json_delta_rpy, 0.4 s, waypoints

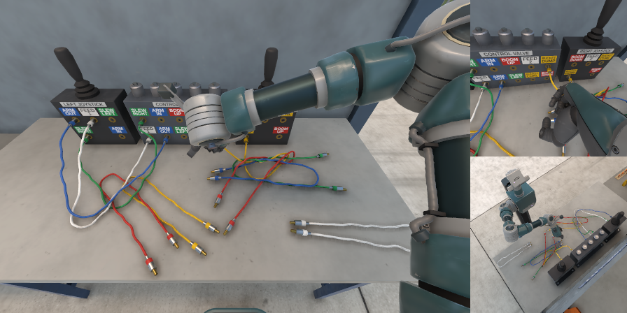R 499 105 156, 8 48 -87, 87 -46 -17, 13, tips 17 28 107, 17 67 108, 6 44 74, -10 41 66, -22 39 60. Base. Head 0 47. Camera 133 2 523, 68 0 -73, 0 -100 0

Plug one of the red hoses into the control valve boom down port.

{"arm": {"position": {"x": 0.1, "y": -3.8, "z": 0.3}, "rotation": {"roll": 0.2, "pitch": 0.0, "yaw": 0.0}, "thumb": {"thumb_x": -0.1, "thumb_y": 0.0, "thumb_z": 0.0}, "index": {"index_x": 0.0, "index_y": -0.4, "index_z": -0.1}, "middle": {"middle_x": -0.3, "middle_y": -0.1, "middle_z": 0.7}, "ring": {"ring_x": 0.0, "ring_y": 0.0, "ring_z": 0.1}, "little": {"little_x": -0.2, "little_y": 0.3, "little_z": -0.7}}, "base": {"forward": 1.3, "left": -57.7, "turn_left": -0.1}, "head": {"pan": -0.1, "tilt": 0.0}}
